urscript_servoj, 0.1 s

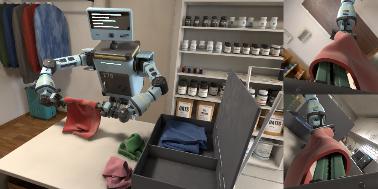R joints 110 37 -128 79 42 67 163, 538 -98 999, 1 99 17, 53 -15 83, 3. L joints 99 38 -106 77 26 59 174, 548 71 1004, 1 -98 18, -54 -16 -83, 4. Torso joints 444. Base. Camera 1453 667 1467, -90 -28 -35, -31 95 4
servoj([1.9229, 0.6522, -2.2287, 1.3774, 0.7347, 1.1654, 2.8424]) # right
rq_move(248) # right
servoj([1.7228, 0.6699, -1.8568, 1.3486, 0.4620, 1.0272, 3.0282]) # left
rq_move(245) # left
set_torso([0.444])
set_base([0.000, 0.000, 0.0000])

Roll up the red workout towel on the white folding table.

servoj([1.9455, 0.6830, -2.2798, 1.4770, 0.7505, 1.1306, 2.8529]) # right
rq_move(255) # right
servoj([1.7515, 0.7084, -1.9317, 1.4502, 0.5062, 0.9922, 3.0305]) # left
rq_move(240) # left
set_base([0.000, 0.000, 0.0001])
